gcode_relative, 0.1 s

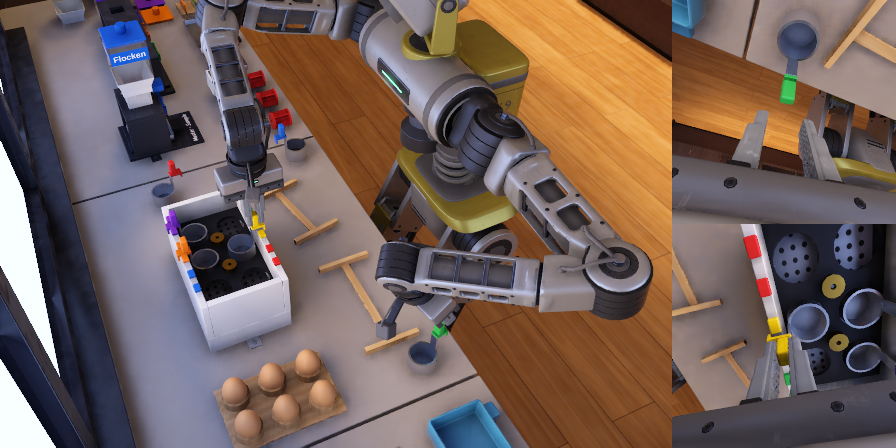R 396 14 170, 0 0 -100, 100 0 0, 11. L 178 326 142, -49 -10 -87, 20 -98 0, 33. Base. Camera 629 900 1070, -29 -64 -71, -91 41 0

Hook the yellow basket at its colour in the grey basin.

T1 G91 G1 X0.0 Y0.0 Z-2.2 A0.0 B0.0 C0.0 S0.0
